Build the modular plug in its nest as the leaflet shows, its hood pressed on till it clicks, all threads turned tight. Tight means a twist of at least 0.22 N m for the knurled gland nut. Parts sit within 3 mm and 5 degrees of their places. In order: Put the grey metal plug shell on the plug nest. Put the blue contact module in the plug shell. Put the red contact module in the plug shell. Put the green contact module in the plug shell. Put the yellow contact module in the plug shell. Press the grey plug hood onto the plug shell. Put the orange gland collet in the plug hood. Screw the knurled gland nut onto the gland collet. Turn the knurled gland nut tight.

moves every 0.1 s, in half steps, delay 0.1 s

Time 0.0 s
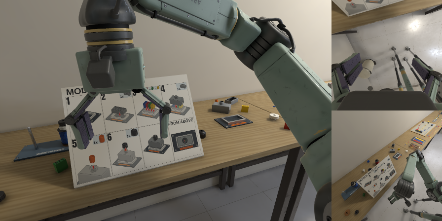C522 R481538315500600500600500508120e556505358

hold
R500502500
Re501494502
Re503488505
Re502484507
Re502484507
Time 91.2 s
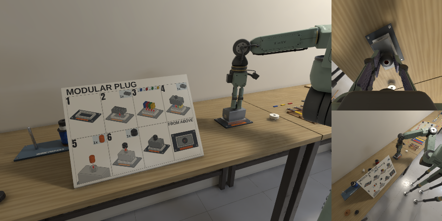C522 R578572441500600500512500599037e660503403

R498500499500492500500
R498498499500452500500e504524509
R500496500500410500500
R502498501500392500500
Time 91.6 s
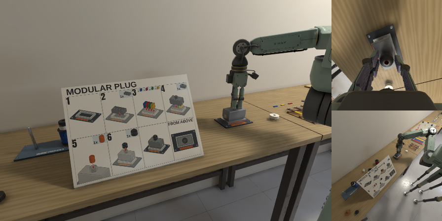C522 R578572441500600500496500600041e660506404

R500500500500388500500
R500500500500388500500
R500500500500386500500e504542514
R500500500500386500500
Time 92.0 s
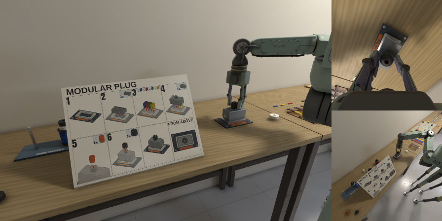C522 R578572441500600500424500565041e662514407

R498502499500386500500
R500502500502386501500
R500500500500388500500
R500500500501388498500e499516506
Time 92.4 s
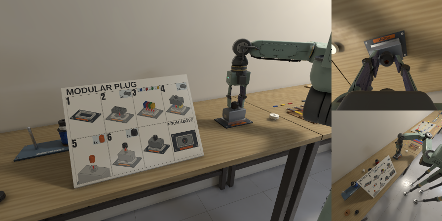C522 R578572441499600500401499484041e662522409

R500500500500390500500e500498500
R501500498500386500500
R501500498500386500500e501498498
R500500500500386500500e502492497
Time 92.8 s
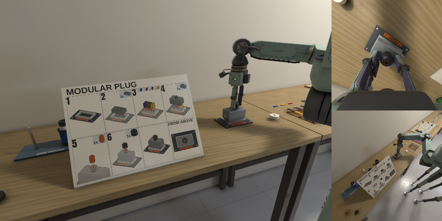C522 R578572441500600500437500422041e662525410

R500500500500386500500
R500500500500388500500e500498500
R499500502500388500500e501492498
R500500500500386500500
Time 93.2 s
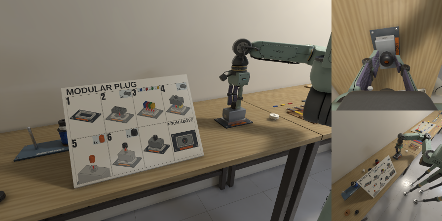C522 R578572441500600500528500404041e662524410

R500500500500386500500e499504502
R500500500500384500500e498492499
R500500500500394500485
R500500500500436500500
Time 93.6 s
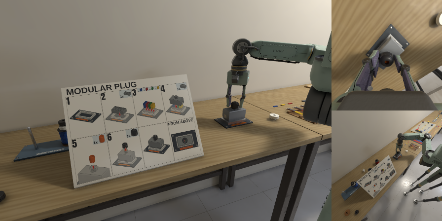C522 R578572441500600500591500459041e662524410

R500500500500476500500
R500500500
hold
hold
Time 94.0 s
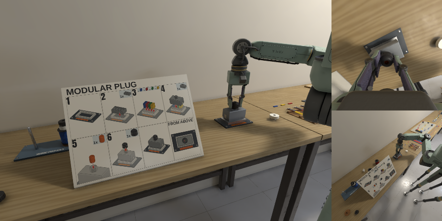C522 R578572441500600500599500487033e662526410

R500500500500500500492
hold
R500500500500508500500
R500502500500548500500
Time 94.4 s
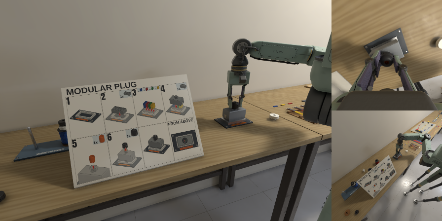C522 R578572441500600500599500487032e662526410

R500502500500590500500
R500504500500608500500
R500506500500612500500
R500506500500614500500
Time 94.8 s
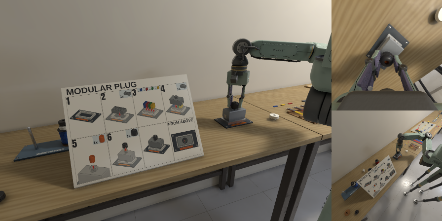C522 R578572441500600500583500445032e662521409

R500506500500614500500
R500506500500612500500
R499506502500614500500
R499506502500616500500
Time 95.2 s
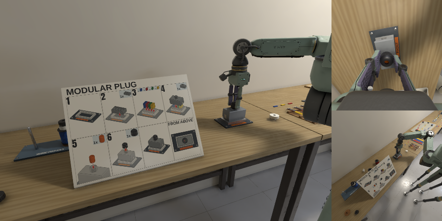C522 R578572441500600500503500400032e662514407

R499506502500616500500e497488496
R500506500500616500500
R499506502500614500500e501506503
R499506502500612500500e501508503
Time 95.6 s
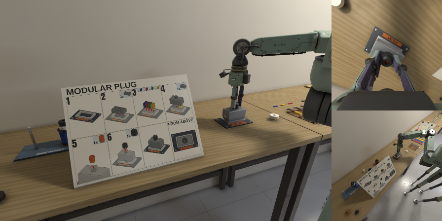C522 R578572441500600500425500433032e661508405

R501506503500614500500e501508503
R502506501500614500500e502504501
R502506501500614500500e501498498
R502506501500616500500e500502500
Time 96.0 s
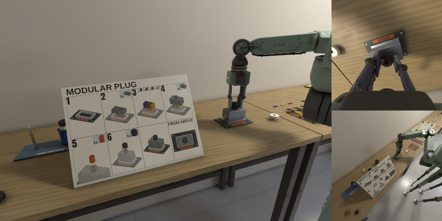C522 R578572441500600500401500511032e661509405

R502506501500616500500e499496497
R502506501500614500500e502506501
R502506501500614500500e500500500
R502506501500612500500
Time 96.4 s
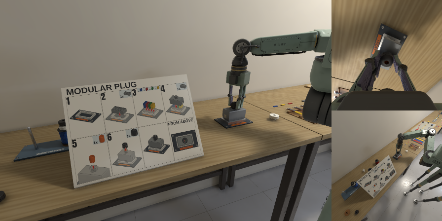C522 R578572441500600500436500577032e661509405

R502506501500606500500
R502506501500568500500
R502506501500524500500
hold
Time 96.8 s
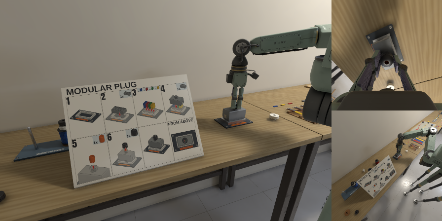C522 R578572441500600500511500599032e660503403

hold
R502506501500498500510
R502506501500498500509
hold
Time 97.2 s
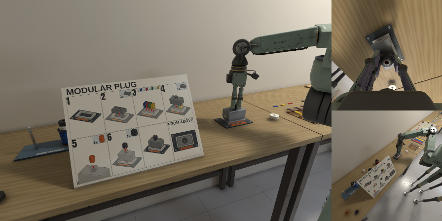C522 R578572441500600500513500599034e660503403

hold
R500498500500492500500
R500496500500452500500
R500496500500410500500e509538512
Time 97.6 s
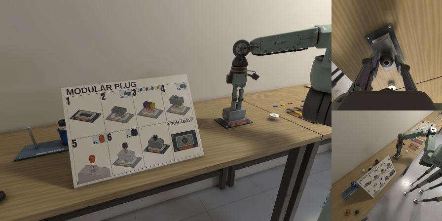C522 R578573441500600500510500599041e660503403

R500498500500392500500
R500500500500386500500
R500500500500388500500
R500500500500386500500
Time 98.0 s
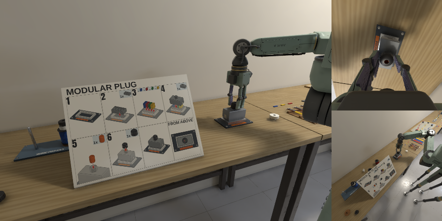C522 R578572441500600500440500580041e661511406

R500500500500384500500e501542514
R498500499500386500500
R498502499500388500500
R500502500500388500500
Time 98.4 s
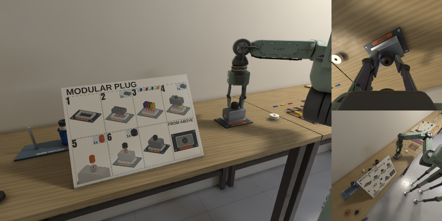C522 R578572441500600500401500516041e662520409

R502500501502388501500
R500500500500388500500e500500500
R500500500500388500500
R500500500500388500500
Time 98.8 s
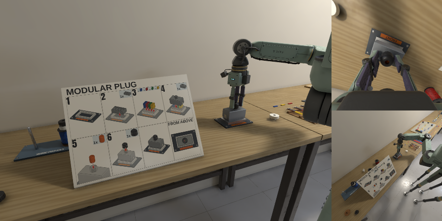C522 R578572441500600500430500429041e662524410

R500500500500386500500e501494498
R500500500500386500500
R501500498500386500500e503502499
R500502500500388500500e502488497
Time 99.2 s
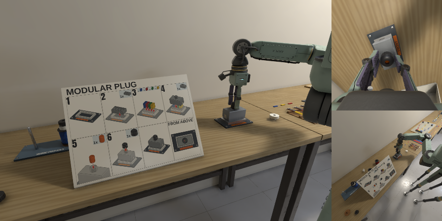C522 R578572441500600500508500400041e662525410

R500500500500386500500
R500498500500386500500
R499500502500388500500e501494498
R500502500500394500485
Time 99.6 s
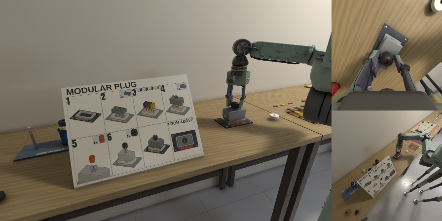C522 R578572441500600500580500440041e662526410

R501500498500432500500e501496498
R500500500500476500500
hold
hold
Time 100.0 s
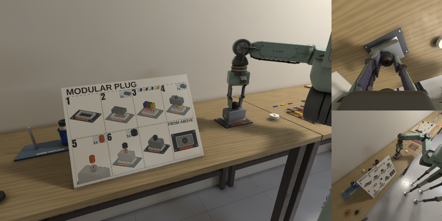C522 R578572441500600500599500487033e662524410

hold
R500500500500500500492
hold
R500500500500508500500
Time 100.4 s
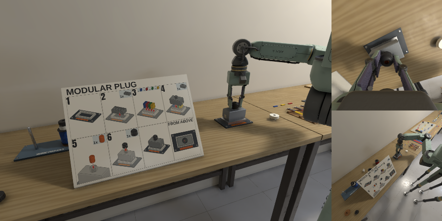C522 R578572441500600500599500487032e662524410

R500500500500548500500
R500502500500590500500
R500504500500608500500
R500504500500610500500
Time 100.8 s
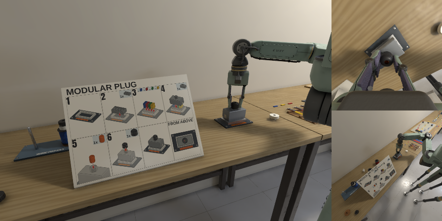C522 R578572441500600500589500454032e662522409

R500504500500612500500
R500506500500612500500
R500506500500612500500
R500506500500612500500
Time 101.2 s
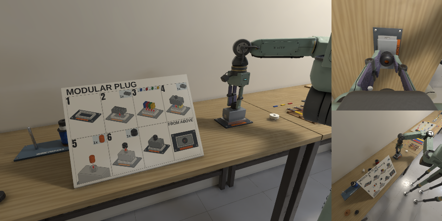C522 R578572441500600500525500403032e662514407

R502506501500614500500e498478492
R502506501500610500500e498498499
R500506500500610500500e498496499
R500506500500612500500e501508503
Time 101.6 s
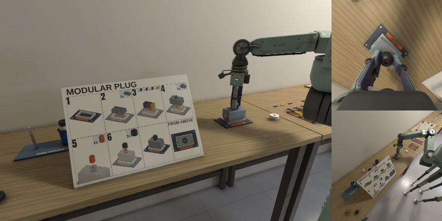C522 R578572441500600500444500417032e661509405

R502506501500612500500
R502506501500612500500e502506501
R502506501500612500500e499504502
R500506500500612500500e501506503
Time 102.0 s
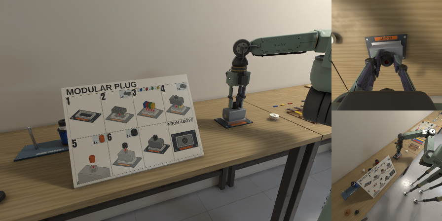C522 R578572441500600500401500487032e661509405

R500506500500612500500e502504501
R502506501499608502500e499496497
R502506501500596500500e502506501
R500504500500582500500e501508503
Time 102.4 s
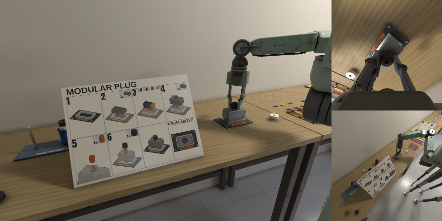C522 R578572441500600500424500565032e661508405

R500504500500568500500
R500506500500550500500
R502504501500528500500
R502504501500512500500
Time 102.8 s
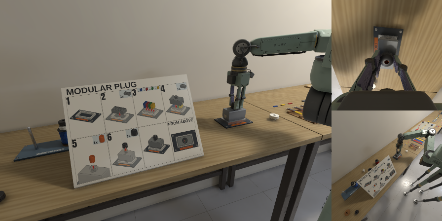C522 R578572441500600500465500594032e661508405

hold
hold
R500504500500502500511
hold
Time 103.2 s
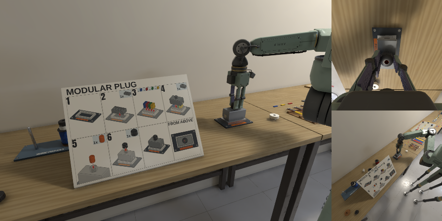C522 R578572441500600500469500595032e661507405

hold
hold
hold
hold
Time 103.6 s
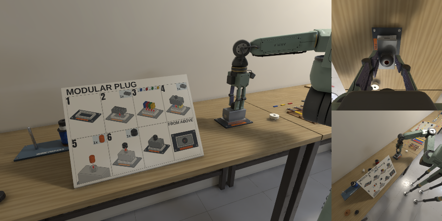C522 R578573441500600500469500595043e661507405

R499490502500500500509
R500470500
R502448497
R503430490500496500500e505500496
